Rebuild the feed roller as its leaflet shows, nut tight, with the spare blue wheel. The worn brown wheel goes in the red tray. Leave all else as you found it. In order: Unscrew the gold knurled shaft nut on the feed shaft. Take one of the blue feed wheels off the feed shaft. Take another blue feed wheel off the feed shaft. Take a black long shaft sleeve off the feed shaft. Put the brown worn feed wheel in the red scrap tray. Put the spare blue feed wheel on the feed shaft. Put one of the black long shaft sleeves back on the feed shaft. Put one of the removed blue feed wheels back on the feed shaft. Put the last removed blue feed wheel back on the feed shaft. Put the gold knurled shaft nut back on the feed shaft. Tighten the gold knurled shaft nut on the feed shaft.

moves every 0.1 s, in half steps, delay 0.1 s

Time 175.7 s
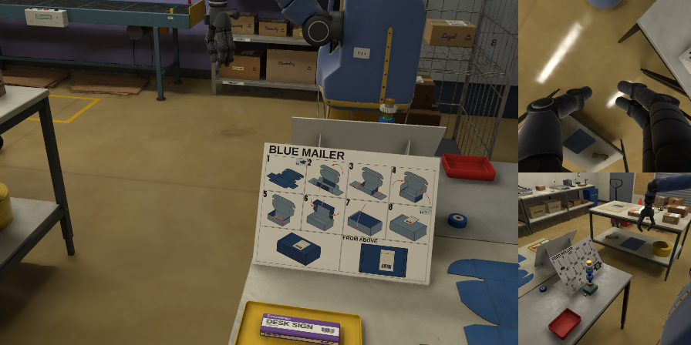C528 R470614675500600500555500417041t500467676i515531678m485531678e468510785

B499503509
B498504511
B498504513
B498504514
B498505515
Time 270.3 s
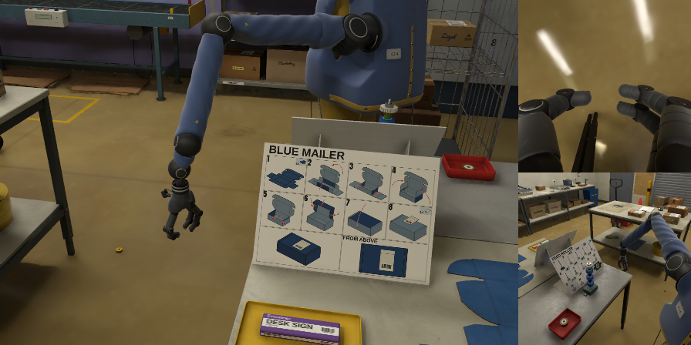C528 R435761626500600500558500582040t500468658i515530660m485531660e467591696

B497467428
B496464423
B496463421
B496463420
B496465422
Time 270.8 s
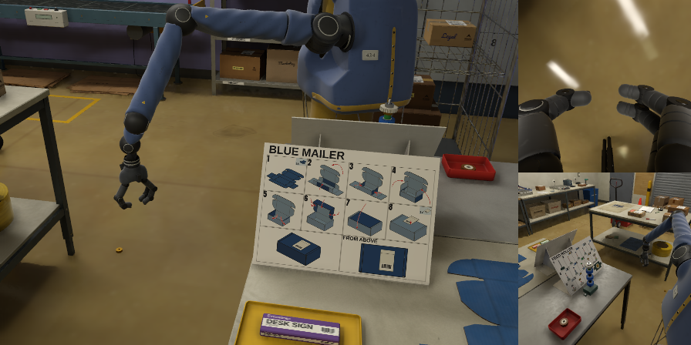C528 R382762677500600500577500564040t500468658i515530660m485531660e430591737

B496466426
B497469434
B498474443
B498479454
B499484465
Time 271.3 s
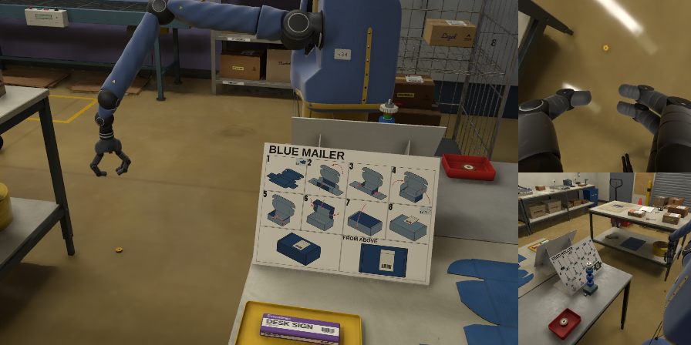C528 R344762738500600500590500543040t500468658i515530660m485531660e406591784

B499490479
hold
hold
hold
hold
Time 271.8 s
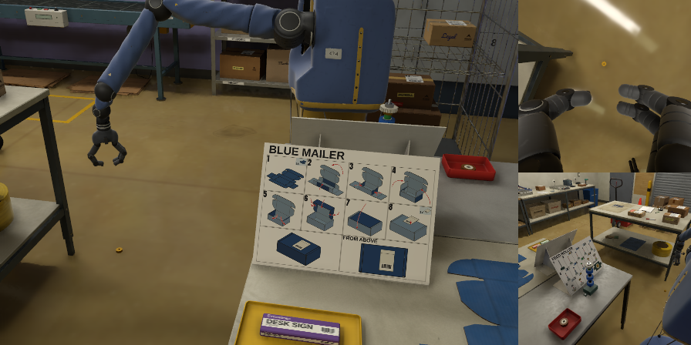C528 R337761757500600500593500537040t500468658i515530660m485531660e401591798

hold
B500500500
R502500501
R502506501e497522492
R502514501e497532492
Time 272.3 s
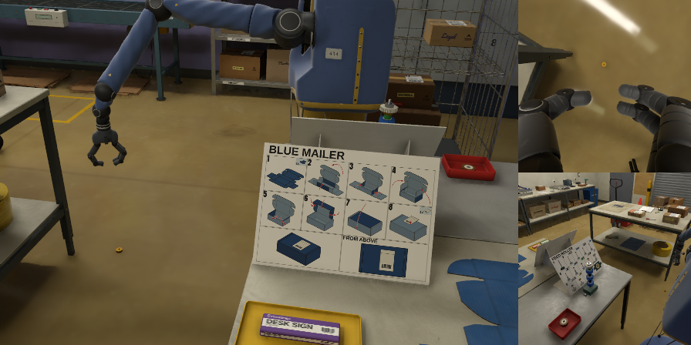C528 R337762757500600500593500537040t500468658i515530660m485531660e401591798

R502522501e497538492
R502526501e497542492
R500532500e499546488
R502540501e499554488
R502546501e498560490
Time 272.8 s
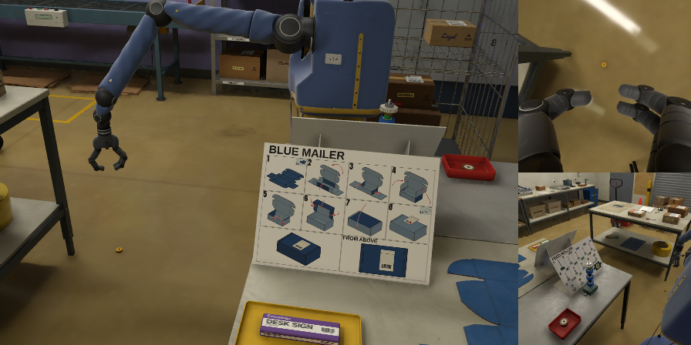C528 R337769757500600500593500537040t500468658i515530660m485531660e401598798

R501550498e496564489
R500544500e496560489
R502542501e498556490
R501540503e497556492
R502536501e497552492
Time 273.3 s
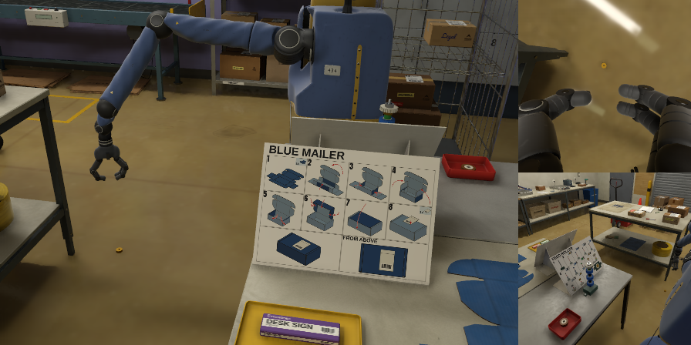C528 R337782757500600500593500537040t500468658i515530660m485531660e401611797

R500530500e498544490
R500534500e499548493
R502540501e499556493
R500542500e497558492
R502540501e497554492
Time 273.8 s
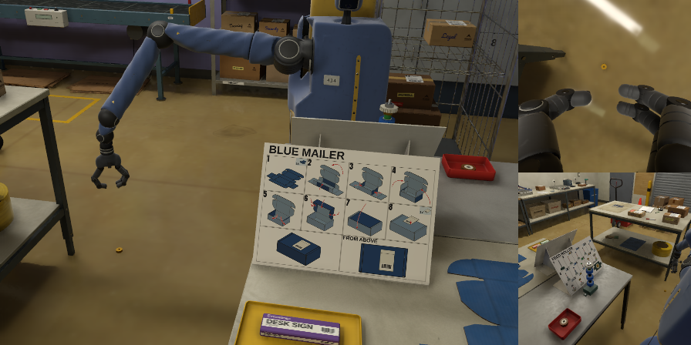C528 R337792757500600500593500537040t500468658i515530660m485531660e401621797

R502532501e497548492
R502532501e498548490
R500538500e498554490
R500542500e497558492
R500540500e497554492
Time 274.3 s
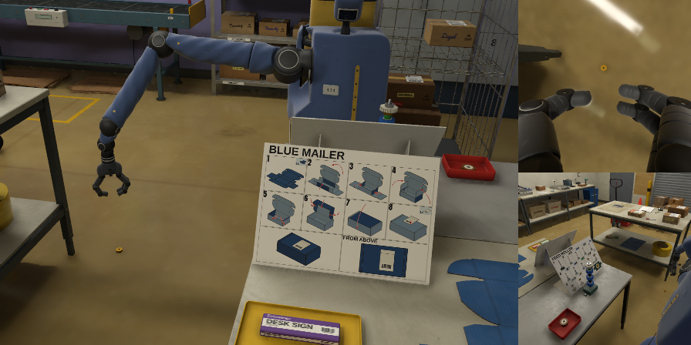C528 R337803757500600500593500537040t500468658i515530660m485531660e401632797

R502532501e497548492
R502530501e499546493
R500536500e499552493
R502544501e497558492
R502536501e497550492
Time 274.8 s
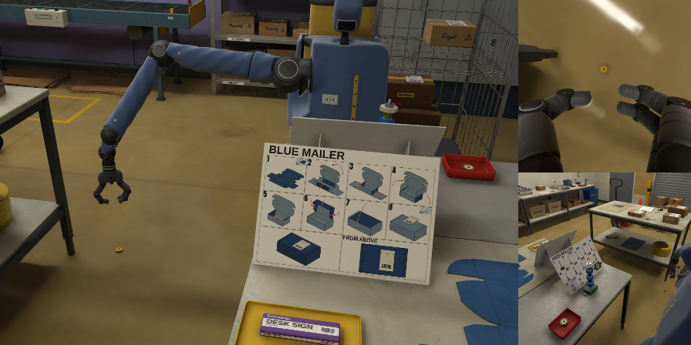C528 R337813757500600500593500537040t500468658i515530660m485531660e401642797

R500532500e498546490
R500534500e499548493
R502542501e497556492
R500536500e498550495
R500534500e498546490
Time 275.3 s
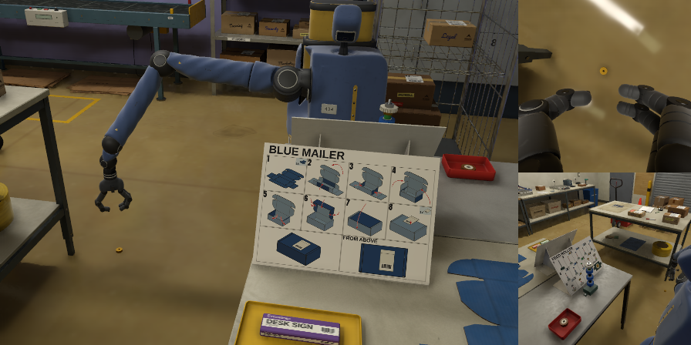C528 R337824757500600500593500537040t500468658i515530660m485531660e401653797

R500536500e498550490
R502542501e499556493
R500542500e498558495
R500542500e498558495
R500540500e498556495
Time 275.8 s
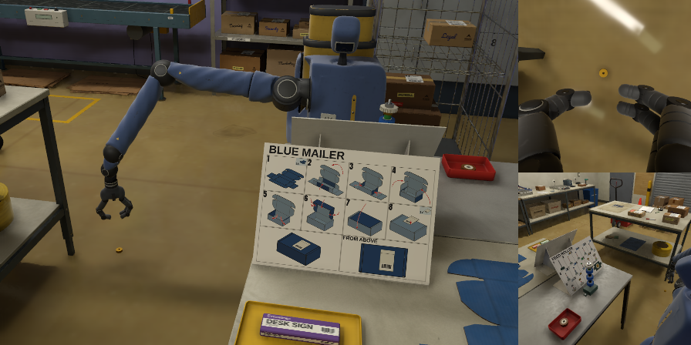C528 R337835757500600500593500537040t500468658i515530660m485531660e401664797

R502540501e497554492
R502536501e500548491
R502538501e497552492
R500534500e499548493
R500536500e498552495
